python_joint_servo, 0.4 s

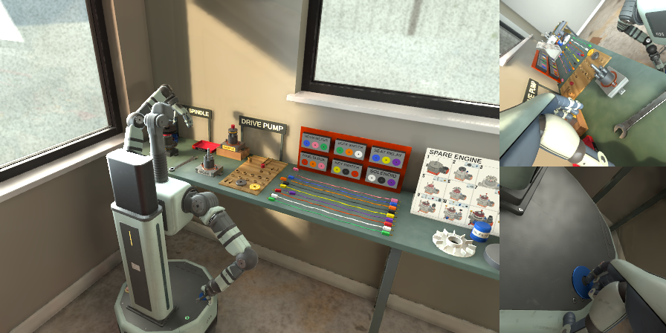R joints 158 119 -79 103 -27 6 -165, 53 -209 250, -2 -2 -100, 58 81 -3, 35, tips 13 7 93, 12 71 93, 5 37 62, -9 34 55. L joints 153 16 27 49 48 -102 -116, 478 206 986, 0 0 -100, -7 100 0, 81, tips 13 10 103, 18 -89 104, 3 -89 105, -11 -90 102. Torso joints 391. Base. Camera -927 -934 1638, 79 40 -46, 46 -89 2
right.servo_j([2.751, 2.077, -1.372, 1.804, -0.473, 0.099, -2.878])
right.gripper.move(0.035)
right.move_thumb(0.013, 0.007, 0.093)
right.move_index(0.012, 0.071, 0.093)
right.move_middle(0.005, 0.037, 0.062)
right.move_ring(-0.009, 0.034, 0.055)
left.servo_j([2.676, 0.285, 0.473, 0.857, 0.835, -1.786, -2.027])
left.gripper.move(0.081)
left.move_thumb(0.013, 0.010, 0.103)
left.move_index(0.018, -0.089, 0.104)
left.move_middle(0.003, -0.089, 0.105)
left.move_ring(-0.011, -0.090, 0.102)
torso.move(0.391)
base.move(0.000, 0.000, 0.000)

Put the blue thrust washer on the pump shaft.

right.servo_j([2.737, 2.058, -1.372, 1.790, -0.484, 0.066, -2.868])
right.move_index(0.012, 0.071, 0.094)
right.move_ring(-0.008, 0.034, 0.056)
